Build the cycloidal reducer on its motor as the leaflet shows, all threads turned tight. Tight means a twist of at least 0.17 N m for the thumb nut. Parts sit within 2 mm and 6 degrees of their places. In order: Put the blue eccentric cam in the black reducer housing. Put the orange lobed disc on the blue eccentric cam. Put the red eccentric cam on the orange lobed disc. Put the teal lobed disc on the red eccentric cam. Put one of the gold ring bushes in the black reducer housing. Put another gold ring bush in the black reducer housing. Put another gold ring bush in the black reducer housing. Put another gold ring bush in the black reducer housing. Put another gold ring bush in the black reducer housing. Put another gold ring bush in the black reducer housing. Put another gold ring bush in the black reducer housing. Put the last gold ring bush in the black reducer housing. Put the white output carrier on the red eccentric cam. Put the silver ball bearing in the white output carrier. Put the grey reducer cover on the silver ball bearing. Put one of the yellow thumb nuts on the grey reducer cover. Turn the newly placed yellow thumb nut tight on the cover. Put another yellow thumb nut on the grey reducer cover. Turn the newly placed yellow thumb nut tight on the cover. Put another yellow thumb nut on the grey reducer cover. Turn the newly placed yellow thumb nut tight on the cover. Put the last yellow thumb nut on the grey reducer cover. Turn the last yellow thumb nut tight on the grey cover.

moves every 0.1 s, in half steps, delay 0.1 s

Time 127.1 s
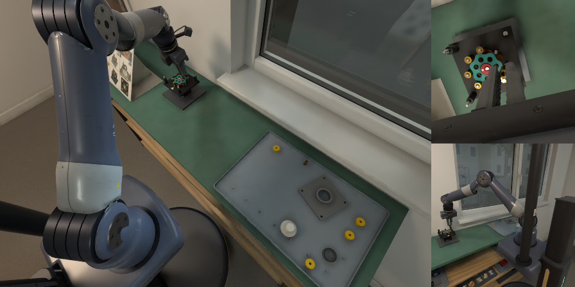C559 R454639415514598515572500430010e438542331

R501522498
R501520498
R501520498
R499520497
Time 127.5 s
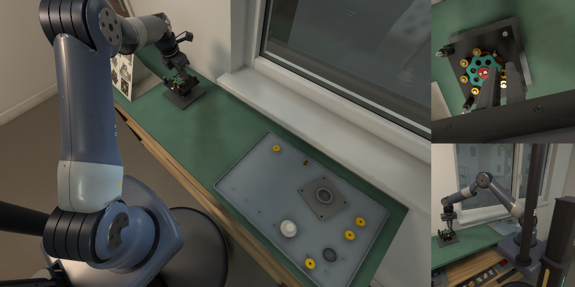C559 R454644416514598515572500430010e438544333

R499526497
R501534496
R499538494
R499534494
